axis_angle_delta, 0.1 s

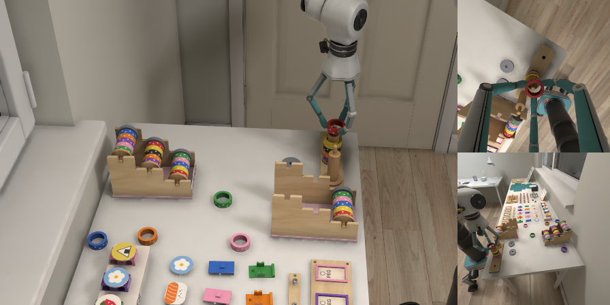R 286 -342 124, 0 0 -100, -96 28 0, 36, tips 0 -22 198, 22 13 199, -22 13 199. Base. Camera 712 891 1115, -10 -76 -64, -99 15 -2

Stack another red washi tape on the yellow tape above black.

position: 0.2 0.0 -0.9; gripper: 2.1; thumb: 0.0 1.8 -0.5; index: -2.6 -1.5 -1.0; middle: 2.7 -1.5 -1.0
base: 0.0 0.0 0.0
